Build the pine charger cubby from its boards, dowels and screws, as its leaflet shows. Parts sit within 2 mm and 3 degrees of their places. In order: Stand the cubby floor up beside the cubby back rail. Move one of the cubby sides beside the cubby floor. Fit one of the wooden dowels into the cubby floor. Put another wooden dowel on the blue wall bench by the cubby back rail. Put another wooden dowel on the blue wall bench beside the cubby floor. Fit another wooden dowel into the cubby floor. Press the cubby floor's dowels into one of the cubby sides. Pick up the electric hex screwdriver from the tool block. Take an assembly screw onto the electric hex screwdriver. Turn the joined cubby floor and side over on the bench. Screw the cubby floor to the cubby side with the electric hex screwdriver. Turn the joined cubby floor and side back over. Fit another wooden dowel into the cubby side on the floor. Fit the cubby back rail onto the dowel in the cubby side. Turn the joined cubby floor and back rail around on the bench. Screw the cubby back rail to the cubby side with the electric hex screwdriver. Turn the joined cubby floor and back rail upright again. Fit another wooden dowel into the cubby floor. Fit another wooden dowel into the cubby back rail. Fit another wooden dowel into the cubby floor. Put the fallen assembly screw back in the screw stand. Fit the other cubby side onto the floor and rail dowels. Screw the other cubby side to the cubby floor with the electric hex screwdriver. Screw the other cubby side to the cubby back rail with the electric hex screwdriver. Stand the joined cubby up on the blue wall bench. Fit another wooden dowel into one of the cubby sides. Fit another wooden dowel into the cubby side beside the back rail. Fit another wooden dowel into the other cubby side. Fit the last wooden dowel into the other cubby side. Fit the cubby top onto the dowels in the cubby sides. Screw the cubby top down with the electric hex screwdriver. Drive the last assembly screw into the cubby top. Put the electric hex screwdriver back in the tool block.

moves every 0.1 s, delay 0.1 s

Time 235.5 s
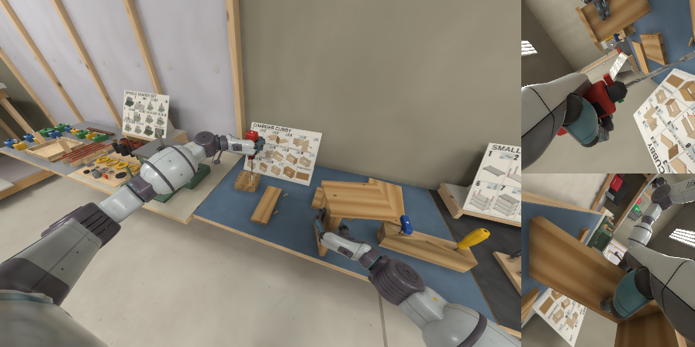C539 R562632349505500600400500505011t521539653i529570654m506571654e636618195 L503595429565507575424506565000t514449643i528460632m508459598e382603318 E522538

L529472462499507500500
L529474462499508500500
L530473463500508500500
L531473462500508500500
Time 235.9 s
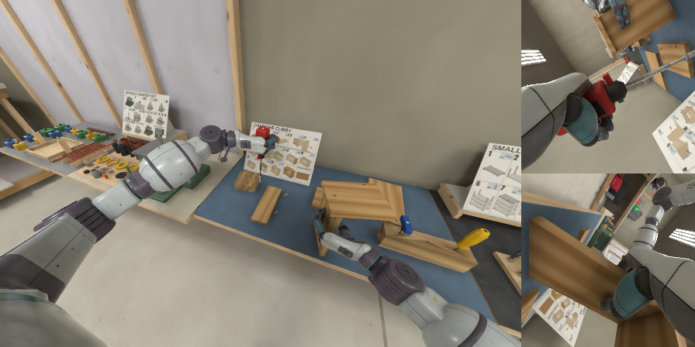C539 R562632349505500600400500505011t521539653i529570654m506571654e636618195 L515584413572507569431506572000t514446642i528460632m508458597e380599319 E522538

L531473462499508500500
L530473462499508500500
L530474463499508500500t504478490
L530473463500508500500
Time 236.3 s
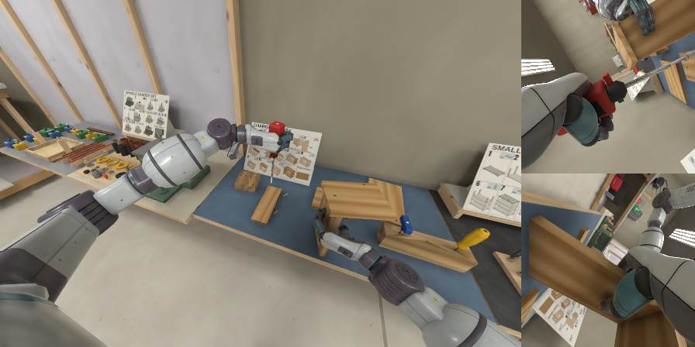C539 R562632349505500600400500505011t521539653i529570654m506571654e636618195 L528574397579507561439507579000t514446642i528460632m508458597e381596322 E522538

L530473463500508500500
L530473462499507500500
L530473462499507500500
L530473462499508500500
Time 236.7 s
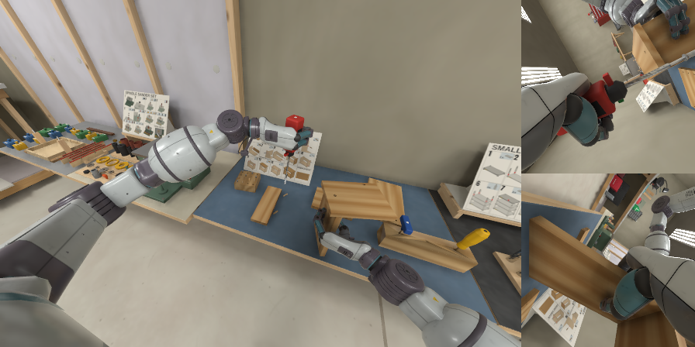C539 R562632349505500600400500505011t521539653i529570654m506571654e636618195 L541563382585506553447507584000t514446642i528460632m508458597e386592327 E522538

L530473463500508500500
L530474463500508500500
L529475464499507500500
L524486470499506501500
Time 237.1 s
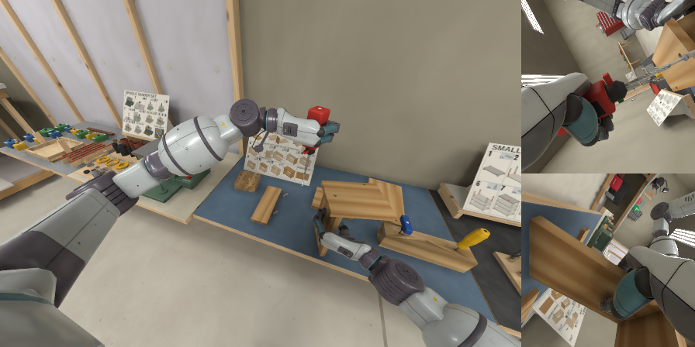C539 R562632349505500600400500505011t521539653i529570654m506571654e636618195 L553552366590505544456508589000t514446642i528460632m508458597e393588333 E522538

L517497478500505501500
L509503488
hold
hold
